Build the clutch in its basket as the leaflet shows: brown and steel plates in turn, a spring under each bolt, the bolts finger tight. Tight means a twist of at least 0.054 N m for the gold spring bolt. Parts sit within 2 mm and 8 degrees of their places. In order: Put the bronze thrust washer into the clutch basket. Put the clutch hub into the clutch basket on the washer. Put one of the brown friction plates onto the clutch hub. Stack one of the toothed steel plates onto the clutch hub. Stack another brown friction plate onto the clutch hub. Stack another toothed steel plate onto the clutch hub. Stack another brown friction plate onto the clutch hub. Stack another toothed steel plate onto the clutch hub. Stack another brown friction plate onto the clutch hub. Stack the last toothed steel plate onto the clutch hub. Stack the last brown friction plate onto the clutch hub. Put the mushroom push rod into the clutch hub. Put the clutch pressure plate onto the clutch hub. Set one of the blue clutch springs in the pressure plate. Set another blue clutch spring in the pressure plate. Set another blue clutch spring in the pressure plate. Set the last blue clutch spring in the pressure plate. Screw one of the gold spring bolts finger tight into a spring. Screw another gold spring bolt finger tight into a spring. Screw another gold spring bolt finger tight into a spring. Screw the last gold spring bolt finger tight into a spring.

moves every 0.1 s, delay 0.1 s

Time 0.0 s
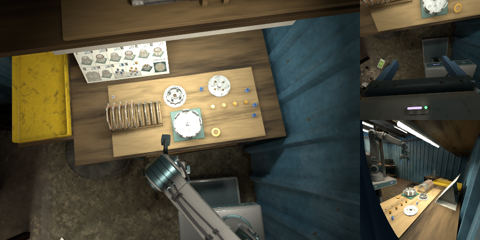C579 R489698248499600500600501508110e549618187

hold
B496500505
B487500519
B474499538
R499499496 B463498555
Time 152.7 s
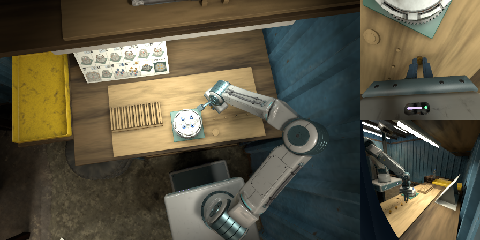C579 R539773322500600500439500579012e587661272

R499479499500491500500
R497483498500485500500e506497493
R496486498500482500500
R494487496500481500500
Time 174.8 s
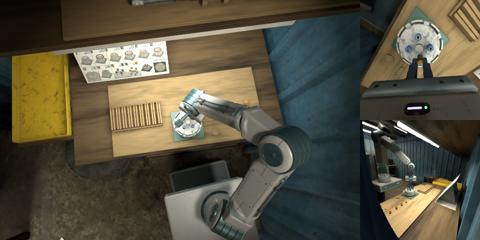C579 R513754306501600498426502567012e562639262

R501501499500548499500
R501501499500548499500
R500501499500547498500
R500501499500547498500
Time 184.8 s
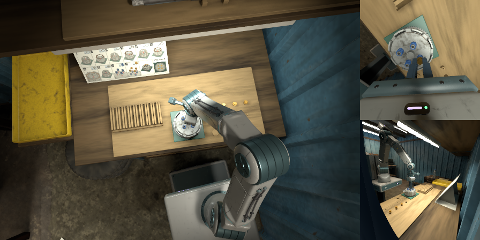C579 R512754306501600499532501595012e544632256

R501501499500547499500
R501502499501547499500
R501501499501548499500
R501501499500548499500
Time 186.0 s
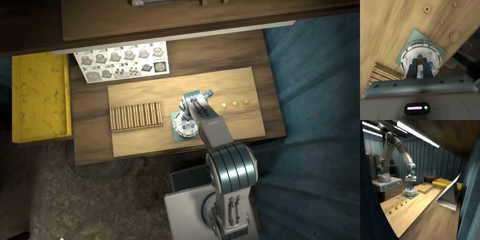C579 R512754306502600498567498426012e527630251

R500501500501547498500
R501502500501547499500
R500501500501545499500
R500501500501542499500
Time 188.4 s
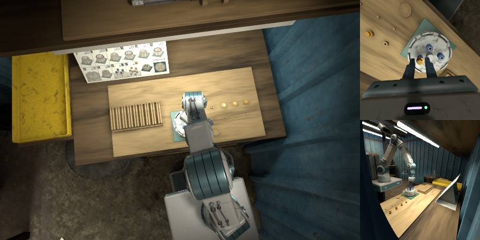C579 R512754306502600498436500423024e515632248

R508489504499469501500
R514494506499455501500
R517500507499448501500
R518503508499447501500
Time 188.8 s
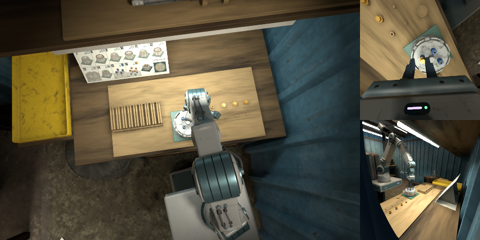C579 R516750308502600499481499402024e522629247

R518505508498447501500
R517507508498446501500
R517508507499446502500
R517507507499446502500
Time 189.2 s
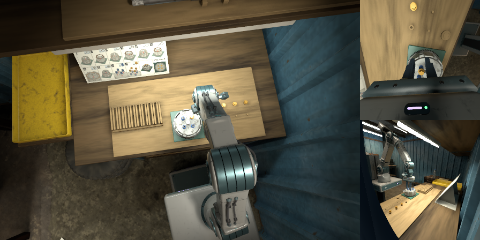C579 R523752311502600498548498412024e528630251

R517507508499446501500
R517508508499446501500
R517509507499446501500
R517508507499446501500
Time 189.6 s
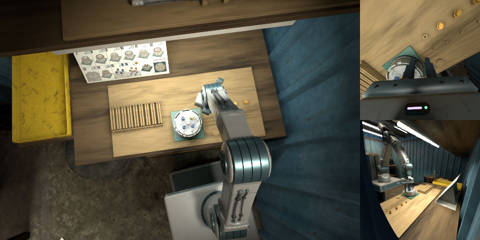C579 R530755314502600499596498472024e537632256

R516508508499446501500
R516509508500447501500
R517509507500447501500
R517508507499446501500
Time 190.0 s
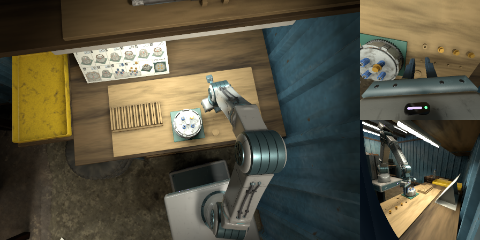C579 R538759318501600499583499556024e549636261

R516508508499446501500
R516509508500446501500
R517508507500446501500
R517508507500447501500
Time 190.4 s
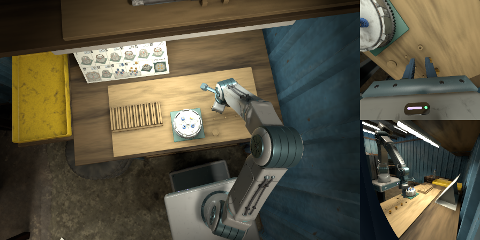C579 R544762320501600499528500596024e558639264

R517508508500447501500
R515507507500452500500
R512505505500463500500
R507502503500476500500
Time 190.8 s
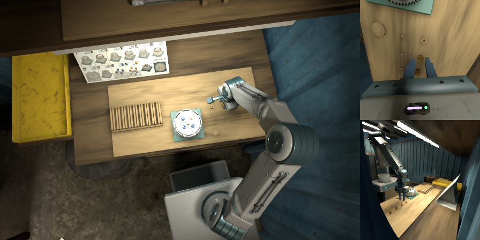C579 R551765323501600499454501589024e569644266

R503500502500489500500
hold
hold
hold
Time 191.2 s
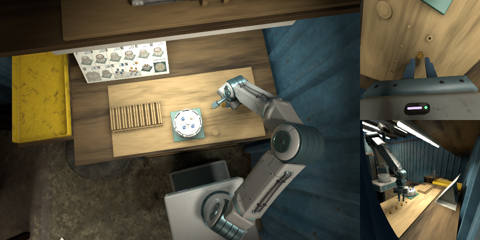C579 R553766324501600499436501577024e573646266

R500508500500502500500
R499516500501503501500
R498518500501503501500
R499514500500502500500
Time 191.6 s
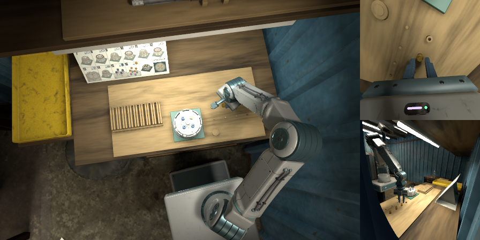C579 R553770325500600500438500578024e573647268

R499508499
R500503500
hold
R500499500500500500485
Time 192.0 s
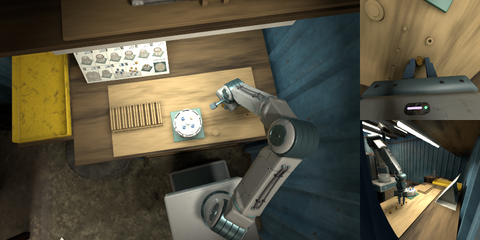C579 R553773324501600500439501579024e572649270

hold
hold
R500500500
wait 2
R500498500
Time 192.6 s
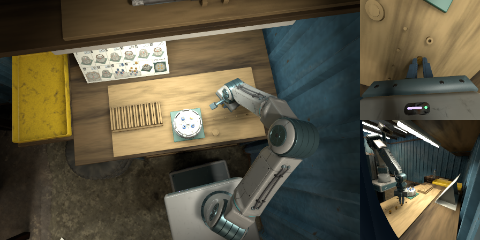C579 R552773324501600500439501579012e572649270

R500489500500499500500
R499479500500497500500
R496475497500491500500
R492478494500485500500e504490486
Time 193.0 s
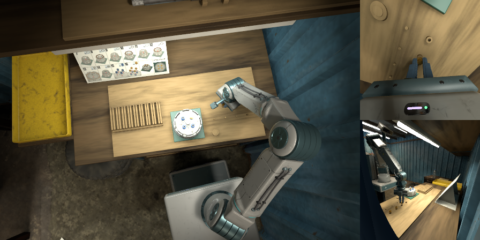C579 R552769324501600500438501578012e572647267

R488481492500481500500
R485483491500480500500
R483484489500480500500
R483485489500481500500
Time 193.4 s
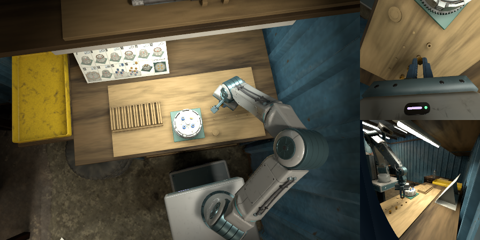C579 R548760321501600500420501560012e573643262

R483486488499481501500
R482487488499480501500
R482488488500480500500
R482488488500481500500
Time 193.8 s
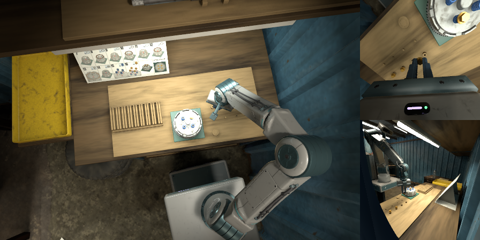C579 R540754316501600500406501535012e572639258

R481489488500481500500
R481490488500481500500
R481490487499480500500
R481490487499480500500
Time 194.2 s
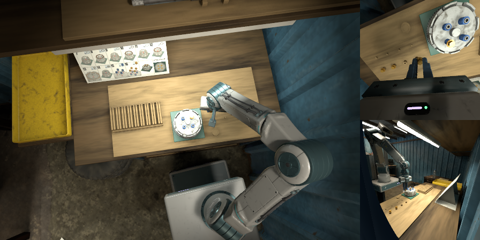C579 R533750311501600500400501507012e570636254

R480491488500481501500
R480492487500481501500
R480493487499481500500
R480494487499480500500
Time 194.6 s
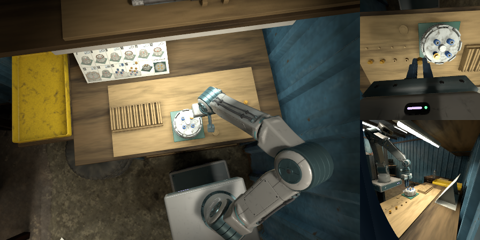C579 R524746305501600500402501478012e569634252

R479495487500480500500
R479496486500481500500
R479499486500481500500
R479502487499480501500
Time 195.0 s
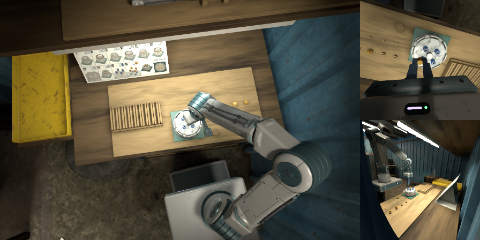C579 R516744300501600500413501451012e568634252

R480506487499480501500e508512515
R482508488500482500500e509515519
R487510492500486500500e504511516
R492509495500490500500
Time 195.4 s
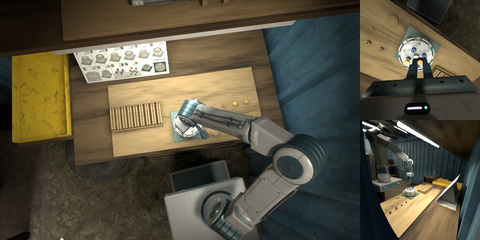C579 R507746294501600500432501427012e569639259

R497506497500494501500
hold
R501500500500500500500
hold
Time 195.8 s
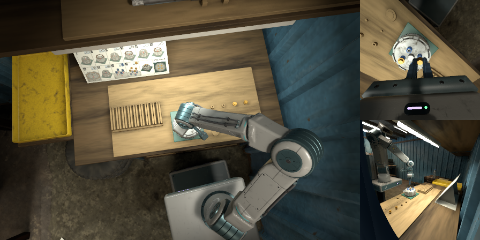C579 R506749293501600500438500422012e569640260

hold
R498504503501500501500
R496508504
R496510503501500501500
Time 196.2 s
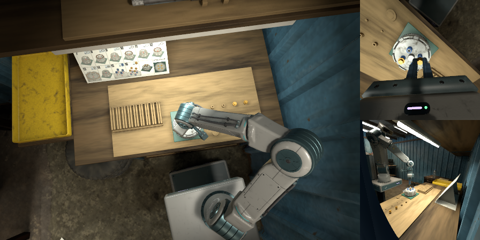C579 R505749293501600500438501422012e569640261

R498509501
R500508500500500500500
R500507500499500499500
hold
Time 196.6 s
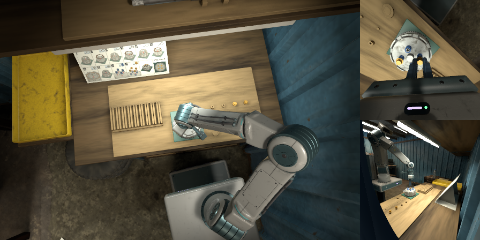C579 R504753294500600501438501422012e568641263

R500501500
hold
hold
R500500500500511500500
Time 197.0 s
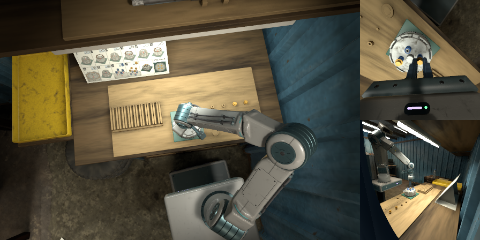C579 R504754294501600500438501422012e567642264

R500501500500529500500
R500501500500543500500
R500501500500548500500
R500501500500549500500
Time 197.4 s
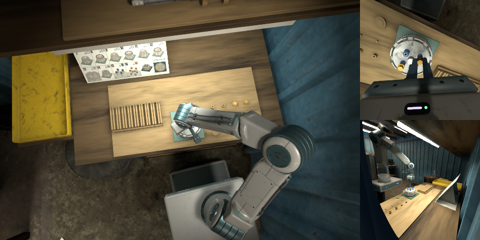C579 R504754294500600500414500449012e563639262

R500501500500549499500
R500501500499549499500
R501501500500549500500
R501501499500549500500
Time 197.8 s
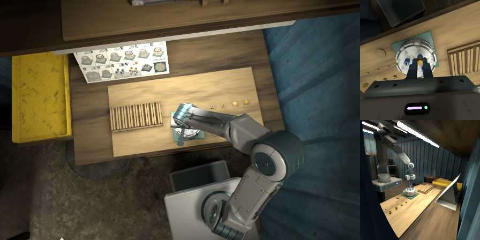C579 R504754294501600500402501518012e555634258

R501501499500548499500
R501501500500548499500
R501501499500549499500
R501501499500549500500
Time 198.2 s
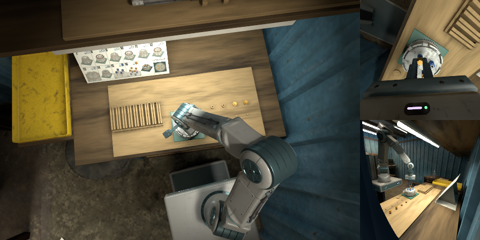C579 R504754294500600500437500578012e547631254

R501501499500548500500
R501501500500548499500
R501501500499549499500
R501501500500549500500
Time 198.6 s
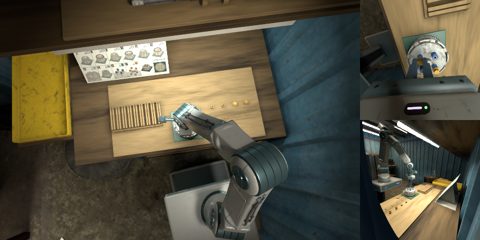C579 R504754294500600501503499600012e541629251

R501501499500549500500
R501501499500548499500
R500502500500548499500
R501502500500548499500
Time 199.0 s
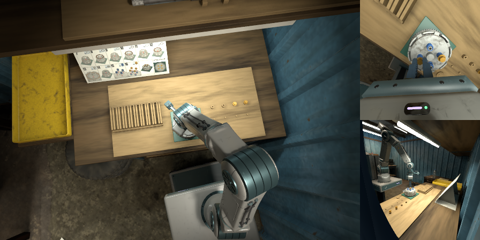C579 R504754294500600500568500573012e536628248

R501501500500549500500
R501501500500549500500
R500501499500549499500
R500501499500548499500
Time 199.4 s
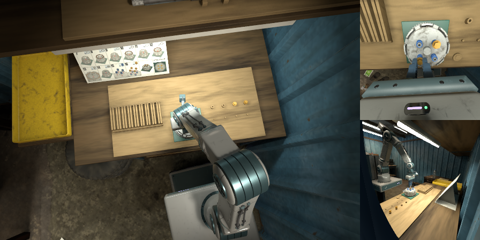C579 R504754294500600500599500511012e531627246

R500501500500548499500
R501501500501549500500
R501501500501549500500
R500501500501548499500
